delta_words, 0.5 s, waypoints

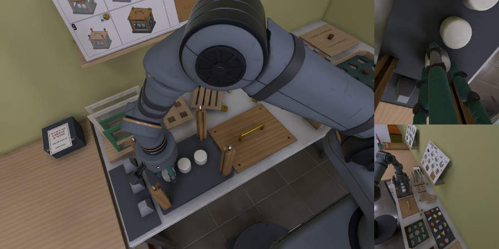R -115 618 235, 1 100 0, 99 -1 13, 42. Base. Camera 670, -7 82 56, 100 9 0

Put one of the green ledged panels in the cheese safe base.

R up 3 open 15
